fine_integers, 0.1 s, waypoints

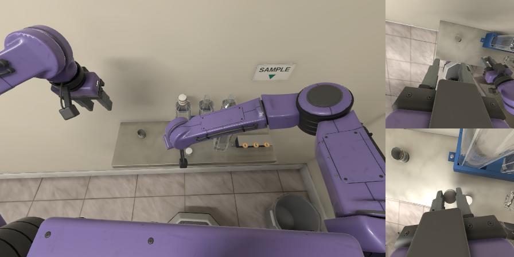R 438 86 76, 33 18 -93, 42 -91 -2, 29. L 432 295 301, 21 1 -98, 9 -100 0, 44. Base. Head 3 59. Camera 118 4 705, 52 3 -85, 5 -100 0
43754,8616,7605,-29137,-6411,-5662,2859,43216,29528,30147,-31174,-1344,-3245,4446,0,0,0,507,10211

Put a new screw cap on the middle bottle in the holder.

44206,7362,11389,-27957,-8346,-5995,0,43220,29517,30099,-31115,-1284,-3320,4446,-1,0,-3,348,10182
